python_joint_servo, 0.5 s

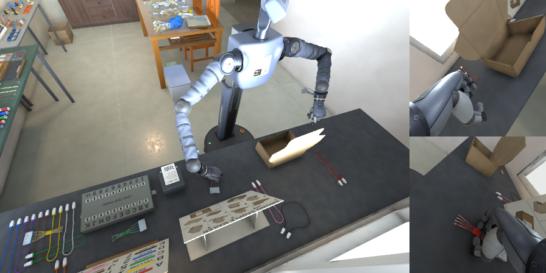R joints 27 64 -45 62 118 -64 -95, 460 -467 -4, 1 3 -100, 38 92 3, 10, tips 17 28 106, 18 63 108, 6 43 74, -10 40 66, -21 39 60. L joints 20 73 -42 128 48 -47 26, 430 249 122, 5 -2 -100, -87 50 -5, 19, tips 17 -23 107, 17 -71 107, 6 -43 74, -10 -40 66, -21 -39 59. Torso joints 729. Base. Camera 848 -732 1012, -54 28 -80, 44 90 2
right.servo_j([0.473, 1.109, -0.781, 1.088, 2.055, -1.111, -1.656])
right.gripper.move(0.010)
right.move_thumb(0.017, 0.028, 0.106)
right.move_index(0.018, 0.063, 0.108)
right.move_middle(0.006, 0.043, 0.074)
right.move_ring(-0.010, 0.040, 0.066)
right.move_little(-0.021, 0.039, 0.060)
left.servo_j([0.344, 1.276, -0.729, 2.237, 0.837, -0.814, 0.449])
left.gripper.move(0.019)
left.move_thumb(0.017, -0.023, 0.107)
left.move_index(0.017, -0.071, 0.107)
left.move_middle(0.006, -0.043, 0.074)
left.move_ring(-0.010, -0.040, 0.066)
left.move_little(-0.021, -0.039, 0.059)
torso.move(0.729)
base.move(0.000, 0.000, 0.000)

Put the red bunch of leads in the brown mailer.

right.servo_j([0.473, 1.108, -0.780, 1.086, 2.056, -1.112, -1.658])
right.gripper.move(0.001)
right.move_thumb(0.018, 0.034, 0.105)
right.move_index(0.019, 0.055, 0.106)
right.move_middle(0.006, 0.043, 0.072)
right.move_ring(-0.010, 0.040, 0.064)
right.move_little(-0.021, 0.039, 0.058)
left.servo_j([0.345, 1.276, -0.729, 2.237, 0.837, -0.815, 0.449])
left.gripper.move(0.020)
left.move_thumb(0.016, -0.023, 0.107)
left.move_index(0.016, -0.071, 0.108)
left.move_middle(0.006, -0.043, 0.075)
left.move_little(-0.021, -0.039, 0.060)
